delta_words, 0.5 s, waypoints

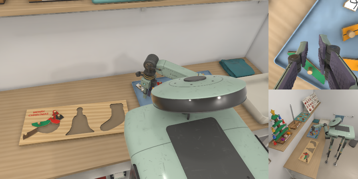R 125 903 843, -1 100 0, 58 0 81, 19. Base. Camera 976, 4 72 70, 100 -6 0

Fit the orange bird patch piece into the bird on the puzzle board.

R right 193 down 4 away 67 ccw 4 B500500500
